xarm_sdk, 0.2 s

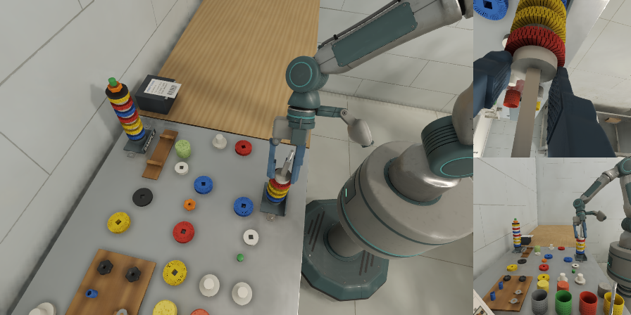R 377 238 157, -22 53 -82, -97 -24 10, 40. Camera 384 591 714, 21 -51 -83, -90 -44 4
arm.set_servo_cartesian([377.1, 238.3, 157.4, 172.9, 34.6, -80.1])
arm.set_gripper_position(375)

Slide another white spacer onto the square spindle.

arm.set_servo_cartesian([377.1, 237.9, 157.3, 173.0, 34.7, -80.1])
arm.set_gripper_position(679)
